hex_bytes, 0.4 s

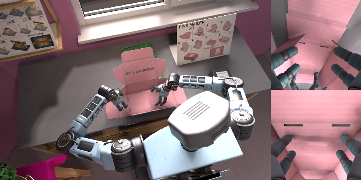R 134 1153 477, -36 93 -8, 23 0 -97, 90, tips 18 -52 131, 19 54 130, -19 50 132, -19 -50 132. L -94 1087 424, 30 94 15, -42 -1 91, 60, tips 19 38 120, 19 -38 120, -19 -38 120, -19 38 120. Base. Camera 1956, -1 91 42, 100 1 0

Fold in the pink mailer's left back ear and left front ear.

80080080080080080037F7F47F680880080080080080F7FE8008008007FE8017EF80080080076A800800800800800800800800800800800800800800800
